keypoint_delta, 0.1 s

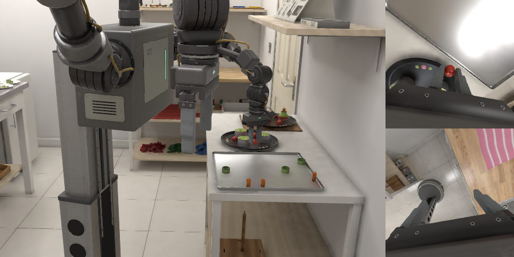R 12 219 657, 0 100 0, -25 0 -97, 110. L 276 578 1655, 0 100 -1, -90 -1 -44, 25. Base. Camera 1521, 0 30 95, 100 -2 0

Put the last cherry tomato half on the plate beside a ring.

R500500500 L520501552505501504497501500 B500500500
